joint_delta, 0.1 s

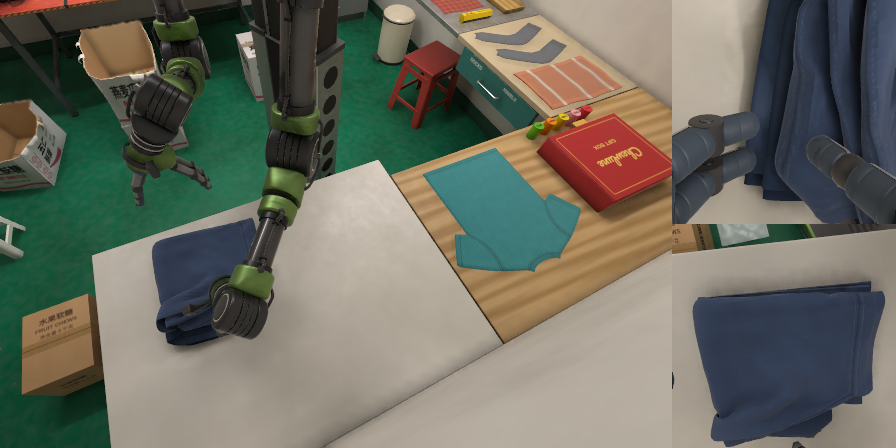R joints -53 8 109 -41 -104 -116, 392 77 254, 0 0 -100, -90 44 0, 126, tips 0 -75 146, 12 74 147, -12 74 147. L joints 26 12 75 39 -112 33, 510 317 91, 26 -19 -94, -50 -87 4, 28, tips 0 22 144, 12 -23 146, -12 -23 146. Torso joints 758. Base. Camera 504 617 865, -41 -28 -87, -63 77 5

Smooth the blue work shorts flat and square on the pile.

Rt500500500i500500500m500500500 L498533420495507497497t500497500i500504500m500503500 B500500500
